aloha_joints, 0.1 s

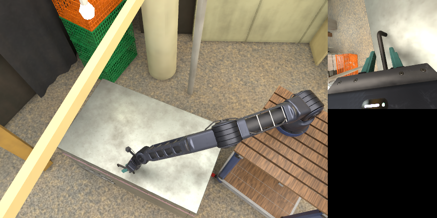R joints -65 70 -23 69 76 13 166, 768 736 702, 39 48 -79, 22 -88 -42, 38. Camera 308 883 2269, 30 -35 -89, -78 -63 -2
[-1.137, 1.229, -0.401, 1.201, 1.324, 0.233, 2.898, 0.34]

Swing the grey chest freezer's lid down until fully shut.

[-1.133, 1.141, -0.366, 1.299, 1.339, 0.210, 2.837, 0.71]
